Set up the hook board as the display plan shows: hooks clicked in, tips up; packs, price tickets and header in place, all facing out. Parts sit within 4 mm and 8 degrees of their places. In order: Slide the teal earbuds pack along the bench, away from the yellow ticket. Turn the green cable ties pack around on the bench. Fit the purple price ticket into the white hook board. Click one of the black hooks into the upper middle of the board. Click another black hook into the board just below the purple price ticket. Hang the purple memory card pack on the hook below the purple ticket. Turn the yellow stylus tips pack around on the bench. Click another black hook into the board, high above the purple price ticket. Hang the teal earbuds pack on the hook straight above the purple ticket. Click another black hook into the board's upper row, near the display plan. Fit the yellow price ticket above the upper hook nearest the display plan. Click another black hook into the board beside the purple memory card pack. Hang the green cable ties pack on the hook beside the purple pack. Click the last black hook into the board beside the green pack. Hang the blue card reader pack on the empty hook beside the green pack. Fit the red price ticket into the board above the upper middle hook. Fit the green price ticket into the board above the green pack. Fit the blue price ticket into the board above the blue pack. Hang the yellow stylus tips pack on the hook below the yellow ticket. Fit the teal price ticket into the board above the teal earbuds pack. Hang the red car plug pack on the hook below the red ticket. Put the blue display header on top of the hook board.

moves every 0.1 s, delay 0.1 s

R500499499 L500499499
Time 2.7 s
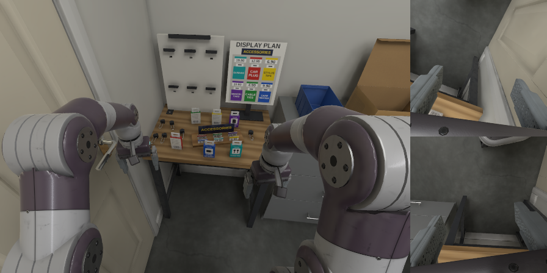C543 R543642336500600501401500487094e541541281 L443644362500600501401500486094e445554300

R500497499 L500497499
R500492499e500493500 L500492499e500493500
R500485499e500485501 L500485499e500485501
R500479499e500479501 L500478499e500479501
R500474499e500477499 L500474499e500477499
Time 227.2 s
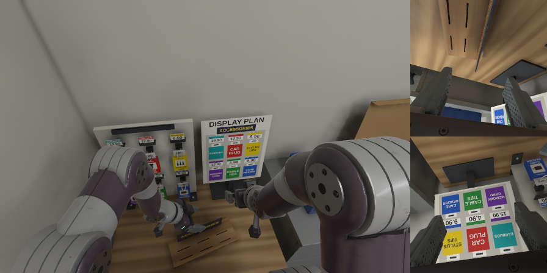C543 R530655344492579561401500487094e539547279 L493696340557579523463499593068e457582311

L500531499501500500497
L500519499
L500506498501500500497
hold
L499499499500500500497
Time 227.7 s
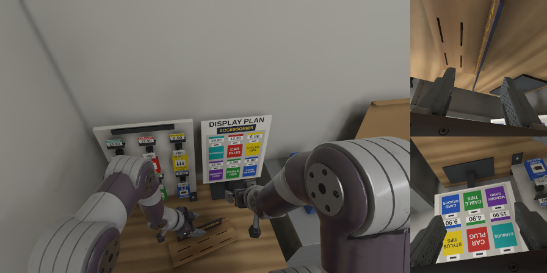C543 R530655344492579561401500487094e539547279 L493707340557579524463499593062e458594315

hold
L500499500500499500497
hold
L500499499500500500497
hold
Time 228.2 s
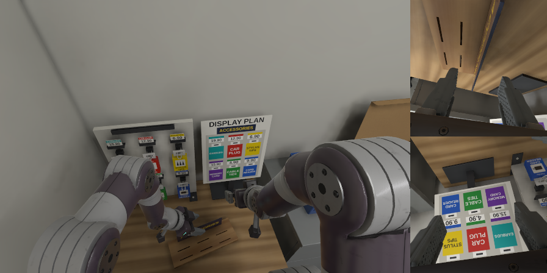C543 R530655344492579561401500487094e539547279 L493707340557579524462499593053e458593315

L500499499500500500497
L500499499
L500499499500500500497
hold
L499499499500500500497
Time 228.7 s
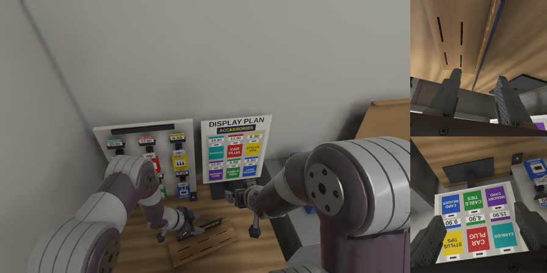C543 R530655344492579561401500487094e539547279 L493707340557579524462499593047e458593315

hold
L500499499500500500497
hold
L500500499500500500497
hold
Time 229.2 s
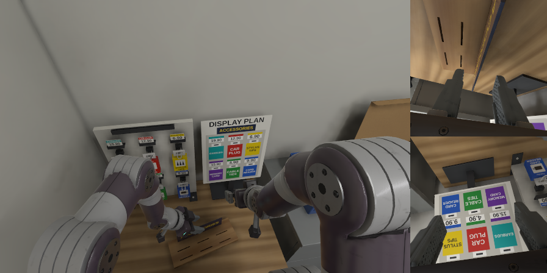C543 R530655344492579561401500487094e539547279 L493707340557579524462499593038e458593315

L500499499501500500497
hold
L500499499500500500497
hold
L500500499500500500497
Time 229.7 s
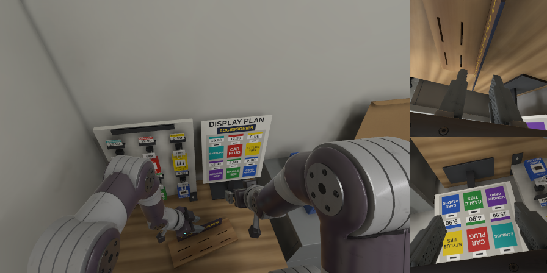C543 R530655344492579561401500487094e539547279 L493707340557579524462499593032e458593315

L502503500
L505508502499500499497
L504513502
L502517500500500500497
L500521499
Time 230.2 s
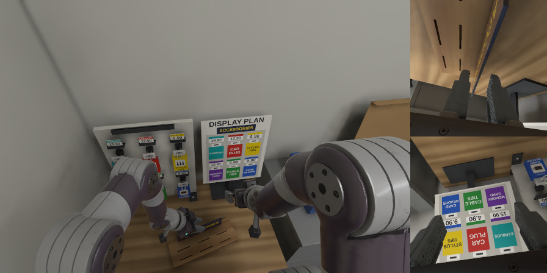C543 R530655344492579561401500487094e538547279 L495711341557579523462500593023e459597316

L499524499500500500497
L499521499
L499514499500500500497
L499507499
L499502499501500500497
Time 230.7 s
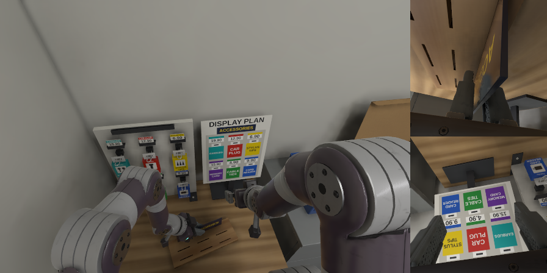C543 R530655344492579561401500487094e539547279 L495721341557579523463501593017e459607318

L500499499
L500498499500500500497
hold
L500499499500500500497
hold
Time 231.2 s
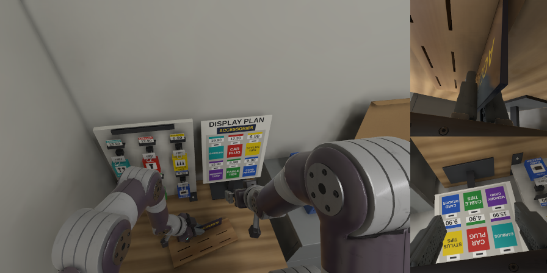C543 R530655344492579561401500487094e539547279 L495722341557579523463500593007e459608319

L500500499500500500497
hold
hold
hold
L500490499
L499479500
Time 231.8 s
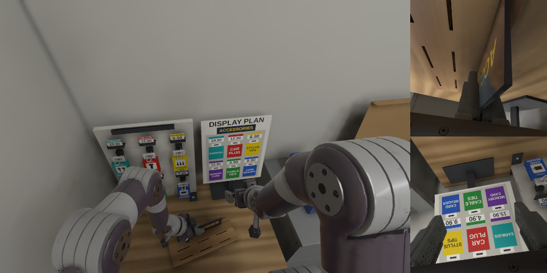C543 R530655344492579561401500487094e538547279 L495721341557579523463501593007e459608319

L496471502
L493466504500501500500
L488454509500502500500
L483445512499502500500
L480439514499502500500
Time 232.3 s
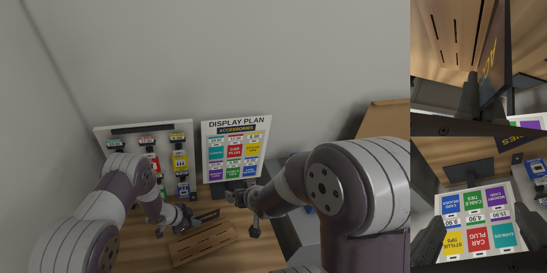C543 R530655344492579561401500487094e538547279 L491703344557579522464500593007e456593316

L480438514499502500500
L480438515499503500500
L480438515498503500500
L480438515497504500500
L479437515497504500500
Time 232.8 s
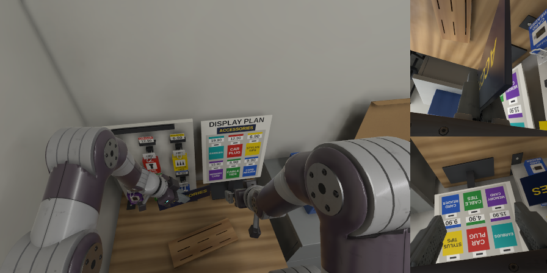C543 R530655344492579561401500487094e539547279 L480671351558579518468502595007e447567308

L479438514497504500500
L479438514497504499500
L480438514496504499500
L480437515496505500500
L479437515497505500500
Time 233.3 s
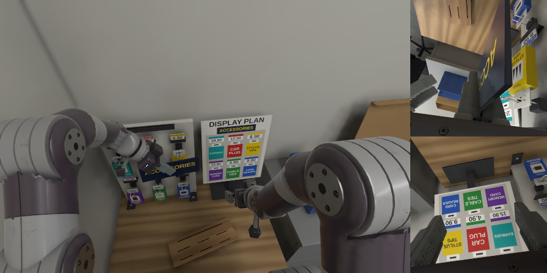C543 R530655344492579561401500487094e539547279 L470638359559580510474507596007e442553298

L479438515497504499500
L478439517497504499500
L475442521499505499500
L470454529503505499500
L466466535507504499500
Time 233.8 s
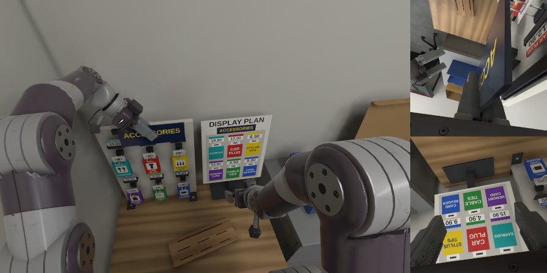C543 R530655344492579561401500487094e539547279 L458607369560580503483510598007e437553300

L470481532509503499500
L478492524508502499500
L488497513505501499500
hold
hold
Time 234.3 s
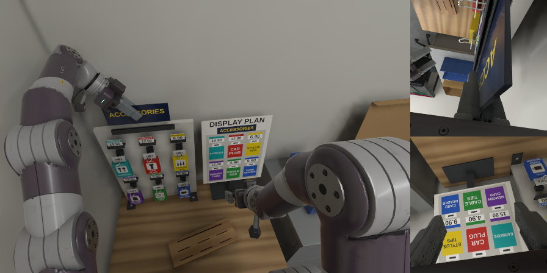C543 R530655344492579561401500487094e539547279 L446601381561579509487499599007e430566311

hold
hold
hold
L504502499
L508505498
L507505496500500501500
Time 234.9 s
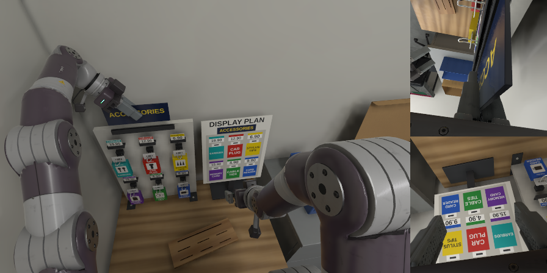C543 R530655344492579561401500487094e539547279 L447601381561579509487499599007e430566311

L504504495500500502500
L501504496500500502500
L500506498
L500506499
L500506499500500499500
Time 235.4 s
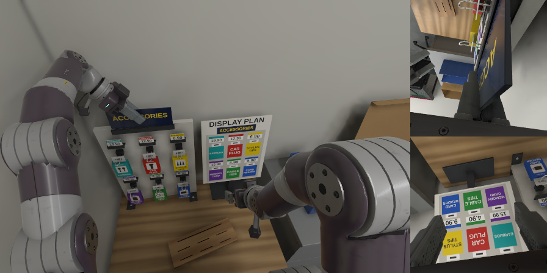C543 R530655344492579561401500487094e539547279 L448604380559580509486499599007e431563309

L500506499500500498500
L500506498
L500505498501500499500
L501503497502500500500
L501501497
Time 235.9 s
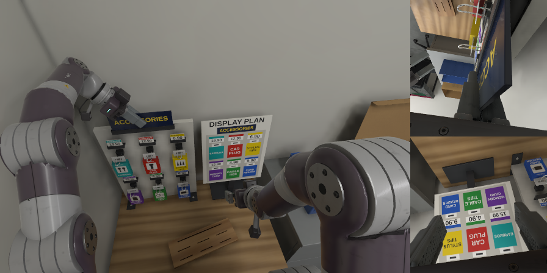C543 R530655344492579561401500487094e539547279 L448608380561579509486499599007e431563309

hold
hold
L500500498500500499520
hold
hold
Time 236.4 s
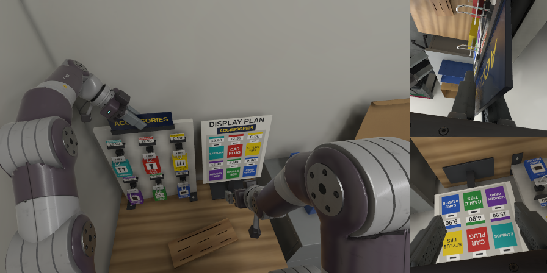C543 R530655344492579561401500487094e539547279 L448608380561578511486497599026e431562308

hold
hold
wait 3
L501486499
L501473499500500500540
L500465496500498501540
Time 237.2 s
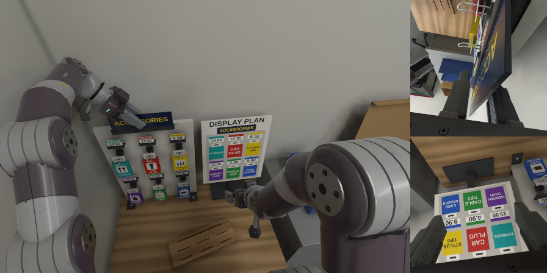C543 R530655344492579561401500487094e539547279 L449605380561578511486497599029e431562308

L500465491500494501540
L499471482500487501527
L499480474500481500500
L497488468501477500500
L496497468503476501500
